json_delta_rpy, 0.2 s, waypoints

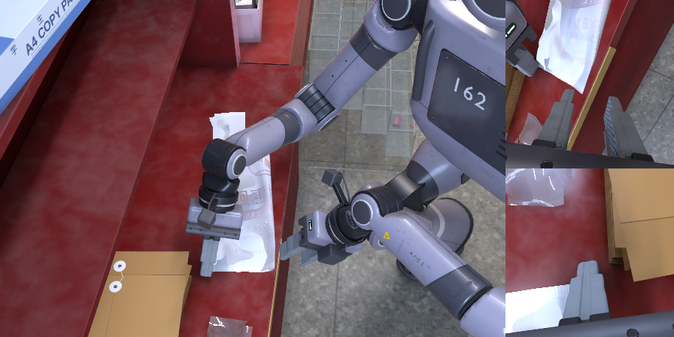R 539 -231 20, 49 28 -82, 74 -63 23, 0. L 409 -133 57, 37 -46 -80, -70 42 -57, 36. Camera 757 307 968, -34 -54 -77, -80 60 -7

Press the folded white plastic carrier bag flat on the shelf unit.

{"right": {"position": {"x": -0.1, "y": -1.9, "z": 1.0}, "rotation": {"roll": -0.2, "pitch": 0.2, "yaw": -0.1}}, "left": {"position": {"x": -0.3, "y": -0.2, "z": -0.4}}}
